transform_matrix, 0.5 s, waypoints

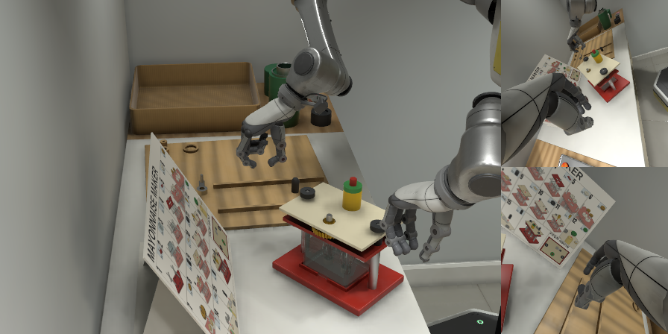R 691 -134 154, 1 0 -100, 97 -25 0, 12, tips 16 31 122, 18 71 124, 7 47 80, -11 43 72. L 654 359 248, 0 0 -100, -22 98 0, 14, tips 16 -35 134, 25 -66 135, 6 -66 135, -11 -66 131. Base. Camera 1283 1121 925, -36 -80 -49, -91 41 0
right matrix: 0.254 0.967 0.006 0.691 0.967 -0.254 0.004 -0.134 0.006 0.005 -1.000 0.154; gripper: 0.012; thumb: 0.016 0.031 0.122; index: 0.018 0.071 0.124; middle: 0.007 0.047 0.080; ring: -0.011 0.043 0.072
left matrix: -0.975 -0.220 0.004 0.654 -0.220 0.975 0.000 0.359 -0.004 -0.001 -1.000 0.248; gripper: 0.014; thumb: 0.016 -0.035 0.134; index: 0.025 -0.066 0.135; middle: 0.006 -0.066 0.135; ring: -0.011 -0.066 0.131
base: 0.000 0.000 0.000

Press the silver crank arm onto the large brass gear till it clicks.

right matrix: 0.696 0.718 0.012 0.766 0.718 -0.696 -0.018 -0.303 -0.005 0.021 -1.000 0.061; thumb: 0.016 0.031 0.123; ring: -0.011 0.043 0.071
left thumb: 0.016 -0.036 0.134
